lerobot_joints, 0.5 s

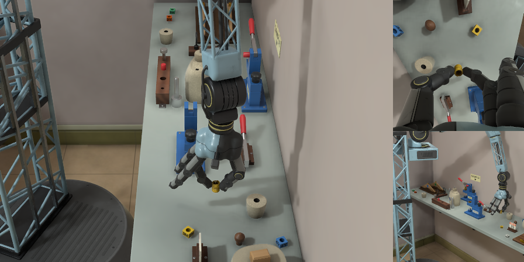R joints 4 75 -12 94 40 18 124, 670 -150 107, -3 0 -100, -98 -18 3, 15, tips 0 -21 176, 30 104 173, 0 18 178, -30 104 172. Torso joints 863. Base. Camera 1033 -1218 1136, -29 74 -61, 93 37 1
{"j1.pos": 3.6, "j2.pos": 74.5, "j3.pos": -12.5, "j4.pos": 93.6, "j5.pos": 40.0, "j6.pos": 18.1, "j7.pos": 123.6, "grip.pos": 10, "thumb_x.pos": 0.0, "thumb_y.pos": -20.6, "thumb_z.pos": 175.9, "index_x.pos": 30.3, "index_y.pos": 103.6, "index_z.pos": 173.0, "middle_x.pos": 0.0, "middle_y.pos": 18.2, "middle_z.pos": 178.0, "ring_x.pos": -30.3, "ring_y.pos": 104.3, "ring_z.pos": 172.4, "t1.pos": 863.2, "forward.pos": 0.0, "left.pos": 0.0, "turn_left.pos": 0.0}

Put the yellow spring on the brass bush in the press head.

{"j1.pos": -1.9, "j2.pos": 64.9, "j3.pos": -8.8, "j4.pos": 109.2, "j5.pos": 40.1, "j6.pos": 11.1, "j7.pos": 120.2, "grip.pos": 0, "thumb_x.pos": 0.0, "thumb_y.pos": -14.1, "thumb_z.pos": 173.9, "index_x.pos": 30.3, "index_y.pos": 108.4, "index_z.pos": 169.7, "middle_x.pos": 0.0, "middle_y.pos": 9.3, "middle_z.pos": 174.9, "ring_x.pos": -30.3, "ring_y.pos": 98.3, "ring_z.pos": 175.4, "t1.pos": 863.2, "forward.pos": 0.0, "left.pos": 0.0, "turn_left.pos": 0.0}
